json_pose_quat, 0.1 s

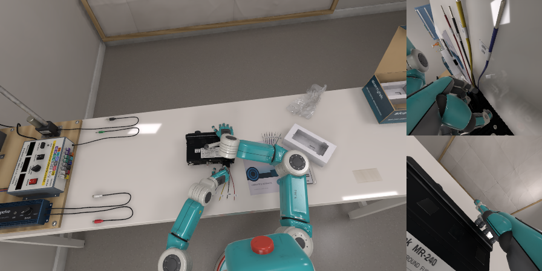R 436 -323 48, 18 -7 -98, 60 -78 17, 0, tips 43 63 53, 15 53 69, 3 59 73, -9 54 70, -21 46 60. L 365 -226 16, 59 -59 -56, 74 66 10, 20, tips 10 -10 82, 10 -52 83, 4 -29 49, -7 -26 44, -14 -26 40. Camera 181 4 808, 36 -33 -87, -77 -64 -7
{"right": {"position": [0.436, -0.323, 0.048], "rotation": [0.064, 0.940, 0.327, 0.076], "gripper": 0.000, "thumb": [0.043, 0.063, 0.053], "index": [0.015, 0.053, 0.069], "middle": [0.003, 0.059, 0.073], "ring": [-0.009, 0.054, 0.070], "little": [-0.021, 0.046, 0.060]}, "left": {"position": [0.365, -0.226, 0.016], "rotation": [0.445, 0.382, 0.795, -0.154], "gripper": 0.020, "thumb": [0.010, -0.010, 0.082], "index": [0.010, -0.052, 0.083], "middle": [0.004, -0.029, 0.049], "ring": [-0.007, -0.026, 0.044], "little": [-0.014, -0.026, 0.040]}}

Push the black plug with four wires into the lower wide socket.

{"right": {"position": [0.435, -0.323, 0.047], "rotation": [0.063, 0.940, 0.326, 0.076], "thumb": [0.042, 0.063, 0.053], "middle": [0.003, 0.054, 0.073], "ring": [-0.009, 0.051, 0.069], "little": [-0.021, 0.045, 0.060]}, "left": {"position": [0.367, -0.229, 0.015], "rotation": [0.449, 0.380, 0.795, -0.150], "gripper": 0.021, "index": [0.009, -0.053, 0.083], "middle": [0.004, -0.029, 0.050], "little": [-0.014, -0.026, 0.039]}}
